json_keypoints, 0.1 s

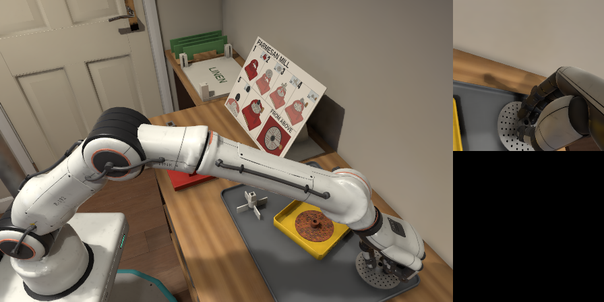R 851 -10 45, -1 1 -100, 100 -6 -1, 10, tips 21 51 176, 34 82 178, 9 83 178, -14 57 88, -30 57 79. Camera 528 -448 786, -4 75 -66, 100 2 -4
{"arm": {"points": [852.1, -10.7, 164.6, 836.1, -8.8, 44.7, 866.5, -10.8, 44.5], "thumb": [21.4, 51.0, 176.3], "index": [34.5, 82.0, 178.2], "middle": [8.9, 83.5, 177.8], "ring": [-13.7, 57.1, 88.1], "little": [-29.8, 56.7, 78.9]}}

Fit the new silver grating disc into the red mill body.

{"arm": {"points": [850.9, -9.7, 210.8, 840.1, -8.2, 90.9, 860.1, -9.4, 90.7], "thumb": [22.6, 62.1, 173.0], "index": [32.3, 75.0, 176.2], "middle": [8.7, 79.1, 176.0], "ring": [-13.7, 58.1, 84.1], "little": [-29.8, 57.6, 76.0]}}
